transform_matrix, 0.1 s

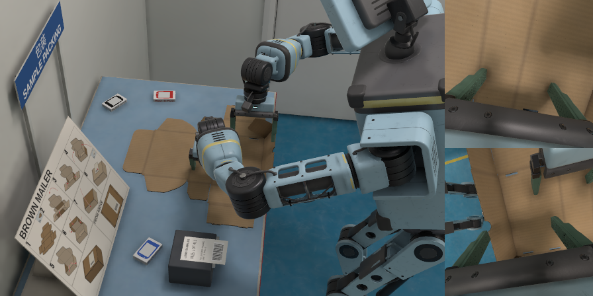R 429 -40 98, -8 24 -97, 98 19 -3, 110. L 523 50 17, 5 -28 -96, -99 -17 0, 110. Base. Camera 122 1396 1435, 20 -70 -69, -95 -30 3
right matrix: -0.180 0.981 -0.076 0.429 0.951 0.194 0.243 -0.040 0.253 -0.029 -0.967 0.098; gripper: 0.110
left matrix: 0.164 -0.985 0.049 0.523 -0.945 -0.171 -0.278 0.050 0.282 -0.001 -0.959 0.017; gripper: 0.110
base: 0.000 0.000 0.000

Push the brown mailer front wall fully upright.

right matrix: -0.176 0.979 -0.099 0.410 0.948 0.196 0.252 -0.038 0.266 -0.050 -0.963 0.069
left matrix: 0.160 -0.986 0.057 0.522 -0.947 -0.169 -0.272 0.049 0.278 -0.011 -0.961 0.003
